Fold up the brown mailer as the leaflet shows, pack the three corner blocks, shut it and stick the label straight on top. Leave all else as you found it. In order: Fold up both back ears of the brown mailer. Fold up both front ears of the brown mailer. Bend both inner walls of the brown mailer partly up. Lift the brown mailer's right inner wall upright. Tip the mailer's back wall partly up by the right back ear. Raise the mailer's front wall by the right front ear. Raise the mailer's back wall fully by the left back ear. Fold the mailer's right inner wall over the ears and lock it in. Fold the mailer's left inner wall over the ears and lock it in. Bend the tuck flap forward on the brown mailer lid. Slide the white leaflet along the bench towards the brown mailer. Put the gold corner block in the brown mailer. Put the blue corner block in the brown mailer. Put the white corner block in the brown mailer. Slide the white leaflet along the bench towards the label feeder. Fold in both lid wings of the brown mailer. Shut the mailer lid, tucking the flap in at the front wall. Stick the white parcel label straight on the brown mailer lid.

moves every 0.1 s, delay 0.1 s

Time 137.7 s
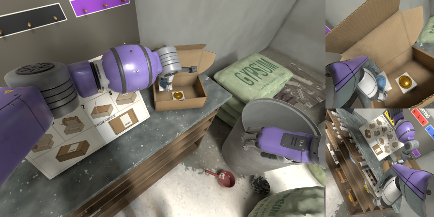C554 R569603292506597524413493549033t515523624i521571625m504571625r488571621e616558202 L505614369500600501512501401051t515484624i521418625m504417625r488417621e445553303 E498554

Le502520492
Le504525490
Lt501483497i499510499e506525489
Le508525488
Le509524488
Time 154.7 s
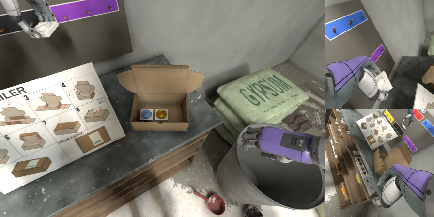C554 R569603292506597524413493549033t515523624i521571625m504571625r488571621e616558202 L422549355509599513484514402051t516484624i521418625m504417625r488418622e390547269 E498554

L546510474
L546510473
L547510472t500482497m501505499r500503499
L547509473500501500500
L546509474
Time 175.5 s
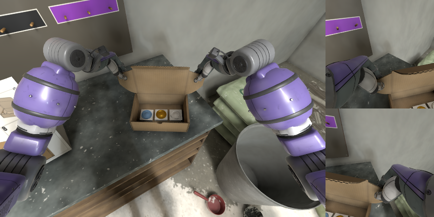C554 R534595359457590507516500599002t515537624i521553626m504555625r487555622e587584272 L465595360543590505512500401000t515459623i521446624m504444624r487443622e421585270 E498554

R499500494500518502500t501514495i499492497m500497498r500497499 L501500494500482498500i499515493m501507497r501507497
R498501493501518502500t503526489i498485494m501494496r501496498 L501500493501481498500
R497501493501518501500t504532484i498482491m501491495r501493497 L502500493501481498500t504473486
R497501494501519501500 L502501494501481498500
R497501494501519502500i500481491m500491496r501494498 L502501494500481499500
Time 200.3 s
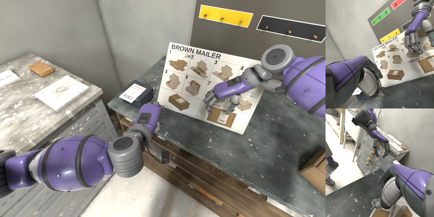C549 R553602339499600495401500511046t515517625i521577625m504578625r487578622e603553274 L499604332523584550490553415025t515473624i521433626m504433625r487432621e411581275 E509549

Le512525467
Le515525467
Le519525465
Le522523465
Le525520465
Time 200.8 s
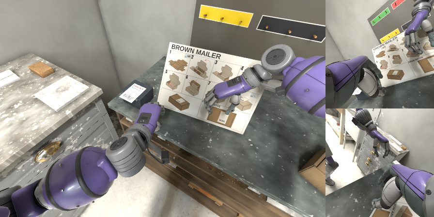C549 R553602339499600495401500511046t515517625i521577625m504578625r487578622e603553274 L499604332523584549490552415025t515473624i521433626m504433625r487432621e418594258 E509549

Le526517467
hold
hold
hold
L483505510506503499500
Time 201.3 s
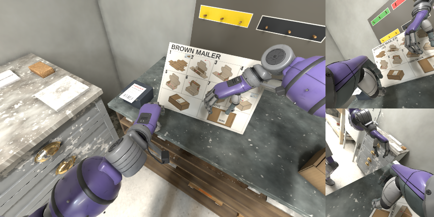C549 R553602340499600495401500511046t515517625i521577625m504578625r487578622e603553274 L499605332523584550490553416025t515473624i521433626m504433625r487432621e426601246 E509549

L465510520511506499500i500501500
L456513525513507499500
L457512525514507498500
L458512525514508498500
L458512525514508498500r500501500
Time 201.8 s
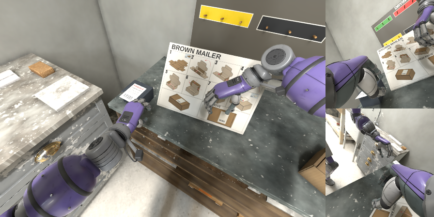C549 R553602340499600495401500511046t515517625i521577625m504578625r487578622e603553274 L484609342530574561484567427025t515473624i521434626m504433625r487432621e412594242 E509549

L458512525514508498500
L458514524514508499500
L459513524513507499500t500499500
L460514526513507498500t500498500i500502500m500502500r500502500
L473517528511506498500m500501500
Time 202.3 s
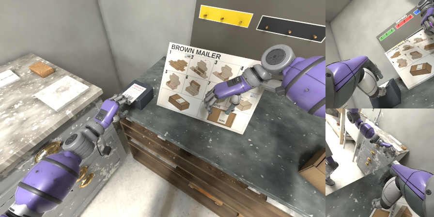C549 R553602340499600495401500511046t515517625i521577625m504578625r487578622e603553274 L461615355541556572477583448025t515473624i521434625m504433625r487433621e417598239 E509549

L488519527507504499500t500494499i500505499m500502500
L498513517503502500500t500501500i500501500m499500500
L500505506t500496499i500503499m500502499
Lt500501501i500498500m500501500
L500500500t500498500i500501500
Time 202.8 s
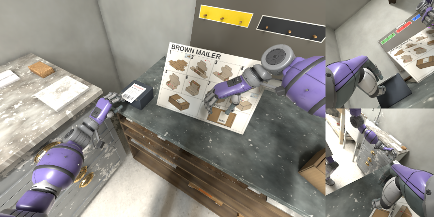C549 R553602340499600495401500511046t515517625i521577625m504578625r487578622e603553274 L454621366546547575475588460019t515470624i521437625m504435625r487435621e425600251 E509549

Lt501494499i500503500m500501500
L501500502t500499500i500501500m500502500r500502500
L505500508t500499500m500501500
L509501516t500495499i500502499m500502500r500504500
L511501519t500501500i500499500m500500501
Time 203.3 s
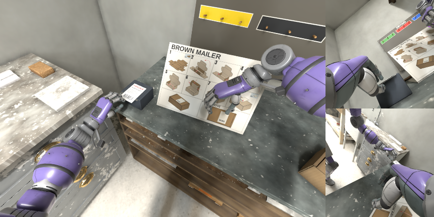C549 R553602340499600495401500511046t515517625i521577625m504578625r487578622e603553274 L455621366546547575475588460013t516467624i521439625m504437625r487436621e425600253 E509549

L510500516t500496499i500503500m500501500
L507500509t499502501i500499501m500502500
Lt500498500i500501500m500502499
Lt501491497i500505498m500504498
Lt500502500i501500500m500499500r500501500
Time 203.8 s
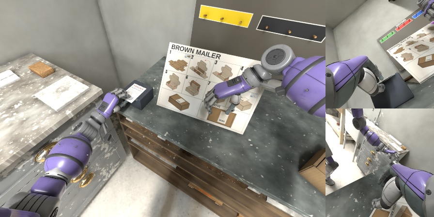C549 R553602340499600495401500511046t515517625i521577625m504578625r487578622e603553274 L459621373546547575475588460011t515465624i521439625m504439625r487439621e429599260 E509549

Lt500499500i500501500m500501500
Lt500494498i500504499m500502500
Lt502484494i499509497m500505498
Lt499504502i500499501m500500501
Lt500504502i500500501m500499501r500504500
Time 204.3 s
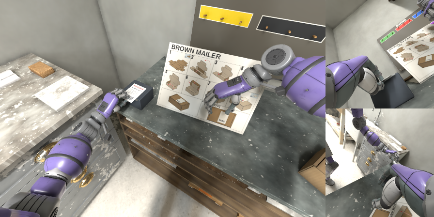C549 R553602340499600495401500511046t515517625i521577625m504578625r487578622e603553274 L459621373546547575475588460000t516458621i521443624m504442624r487440621e429599260 E509549

Lt500497499i500504499m500501500
Lt501488496i500507498m500504499r500500501
Lt500503501i500498500m500501500r500499500
L500500500t500502501i500502500r500503500
Lt500497499i499505498m500501499
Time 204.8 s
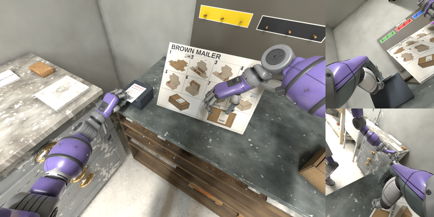C549 R553602340499600495401500511046t515517625i521577625m504578625r487578622e603553274 L459621373546547575475588460001t516458622i521443625m504443625r487442622e429599260 E509549

Lt501491497i499506498m500502499
Lt501489496i500506498
Lt502486494i500508497m500503499r501503499
Lt502486494i500509496
Li499510496m500504498r501504498
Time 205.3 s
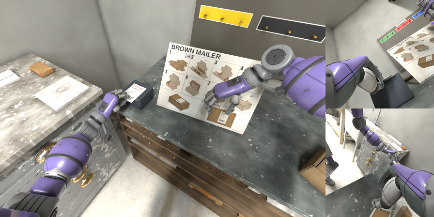C549 R553602340499600495401500511046t515517625i521577625m504578625r487578622e603553274 L459621373546547575475588460000t516458622i521444625m504443624r487445622e429599260 E509549

hold
hold
L498496497r500503499
L496491494
L493486490m501504499
L492482487
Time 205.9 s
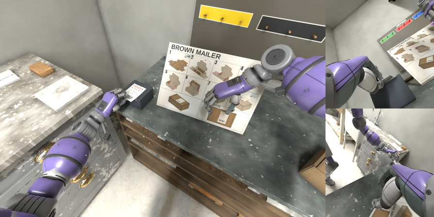C549 R553602339499600495401500511046t515517625i521577625m504578625r487578622e603553274 L458619373546547575475588460000t516456622i521445624m504444623r487446621e427599258 E509549

L492476488i500510496
L492470488t501489496
L492465487
L493464486m500504498
L499465484
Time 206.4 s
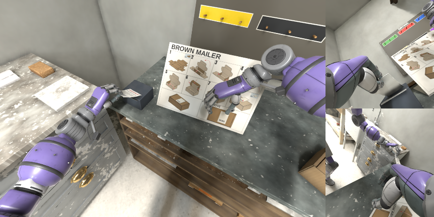C549 R553602340499600495401500511046t515517625i521577625m504578625r487578622e603553274 L454606366546548575475588459000t516456622i522446624m505444624r488448620e416596249 E509549

L508467481500498500500
L523478478499497500500
L535489475499496501500
L541495475499495501500
L543495474499495501500
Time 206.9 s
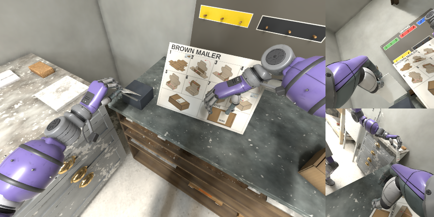C549 R553602340499600495401500511046t515517625i521577625m504578625r487578622e603553274 L462593356543549576476587457000t516456622i522446624m505445624r488448620e408592241 E509549

L543495474498496500500
L543495474498496501500e511507494
L542496474498496501500e514509496
L542495474498495501500e521512496
L543495474498495501500e528514494
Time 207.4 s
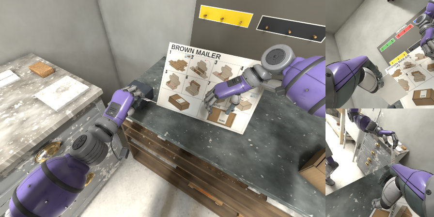C549 R553602340499600495401500511046t515517625i521577625m504578625r487578622e603553274 L484590342535552578479585453000t516456622i522446624m505445624r488448620e415596236 E509549

L543494474498496501500
L542496475498496501500
L540496476498496501500
L526497484
L510499494499499500500
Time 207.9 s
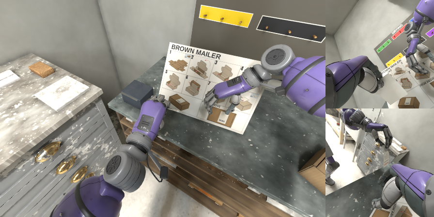C549 R553602340499600495401500511046t515517625i521577625m504578625r487578622e603553274 L505588329527555579482583448000t516456622i522446624m505445624r488448620e433604231 E509549

hold
hold
B500500499
B501497494
B502492485
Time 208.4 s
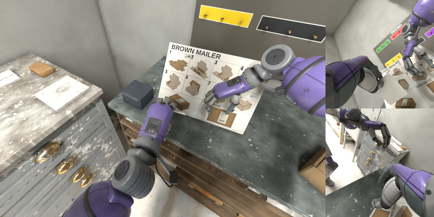C549 R553602340499600495401500511046t515517625i521577625m504578625r487578622e603553274 L508588328527556578482583447000t516456622i522446624m505445624r488448620e436604230 E509549

Lt501488495m500505497 B503487474
B503482464
B504477454
B505472445
B505469438
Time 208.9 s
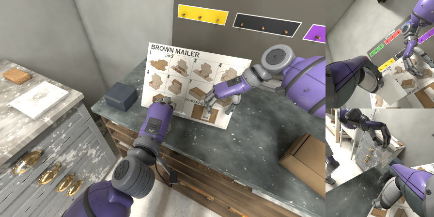C549 R553602340500600495401500511046t515517625i521577625m504578625r487578622e603553274 L508588328527556578482583447000t516456622i522446624m504445623r488448620e437604230 E509549

B505465431
B506464428
B506461422
B506461422
B506462423
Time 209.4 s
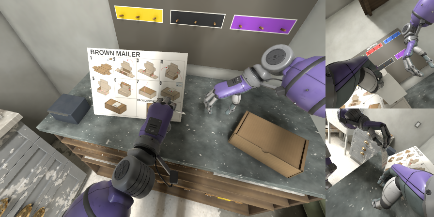C549 R553602340499600495401500512046t515517625i521577625m504578625r487578622e603553274 L508588328527556578482583447000t516456622i522446624m504445623r488448620e436604230 E509549

B506463425
B505464428
B505467433
B505470440
B505475449
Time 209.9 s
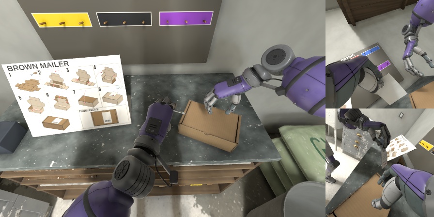C549 R553602340499600495401500511046t515517625i521577625m504578625r487578622e603553274 L508588328527556578482583447000t516456622i522446624m504445623r488448620e436604230 E509549

B504479458
B503484468
B502489478
B501495489
hold
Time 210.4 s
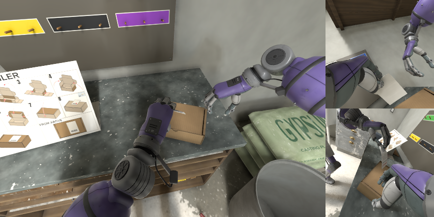C549 R553602340499600495401500511046t515517625i521577625m504578625r487578622e602553274 L508588328527556578482583447000t516456622i522446624m504445623r488448620e436604230 E509549

hold
hold
hold
R497502507500502500500t500501500i500499500m500499500r500499500 L509503513500497500500e513504511
R492503513500504500500t500503500i500498500r500495500 L518507525500495500500e522506526
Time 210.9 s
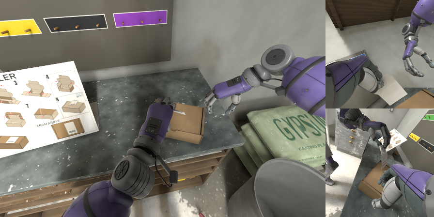C549 R553602340499600495401500511046t515517625i521577625m504578625r487578622e603553274 L508588328527556578482583447000t516456622i522446624m504445623r488448620e436604230 E509549

R490504517500505500500t500507499i500496500m500498500 L523509532500494500500e524504536
R491504518500505500500t500504500i500495500m500495500r500496500 L522509532500493500500e520501540
R490504517500505500500t500504500i500495500m500495500r500497500 L521508532500493500500e519498541
R491504515500505500500m500495500 L520507529500494500500e517496538
R495502510t500504500i500497500m500499500r500498500 L513504518e510496524
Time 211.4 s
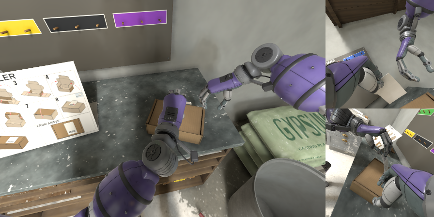C549 R548604347499600494402500520036t515522624i521572625m504573625r487573622e597553280 L518592343518556581488583445000t516456622i522446624m504445623r488449620e447606247 E509549

R498501504t500501500i500499500m500499500 L505502507e504498510
Le500500501
Ri500501500 L499499499500500500500
R499500500 L500502499
R496501501 L500511499e494499503
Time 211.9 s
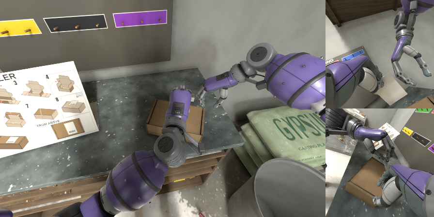C549 R547604350499600495402500522031t515524624i521570625m504571625r487571622e595554281 L521593348515556581490583445000t516456622i522446624m504445623r488449620e450605254 E509549

R492503502 L500521498e489498506
R489504503500501500500 L498524494e489499500
R487505504 L497524489
R483506504 L497523484
R478508505 L497522484
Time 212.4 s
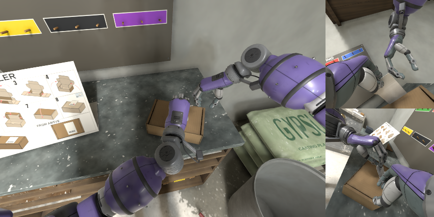C549 R543606351499600495403500523032t515524624i521570625m504571625r487571622e592554283 L520602345515556582490583445000t516456622i522446624m504445623r488449620e446605253 E509549

R472511507 L497521486
R468514507 L497521489
R467518507 L498521491
R472520506 L499518493
R480520504 L500511497
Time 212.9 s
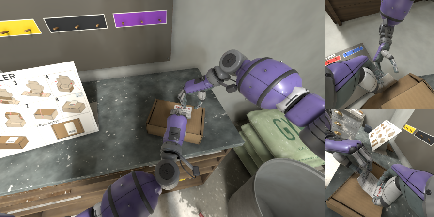C549 R528612354499600494403500523032t515524624i521570625m504571625r487571622e582558288 L519613338515556582490583445000t516456622i522446624m504445623r488449620e444605247 E509549

R489518503 Lt501491497i499508498m500504499
R495511501 L500500501t500497499i500503499m500501500
L500498501t500501500i500499500m500499500
R500504500t499501500 L500497503t500501500m500498500r500499500
Lt500499500i500500499m500501500r500501500
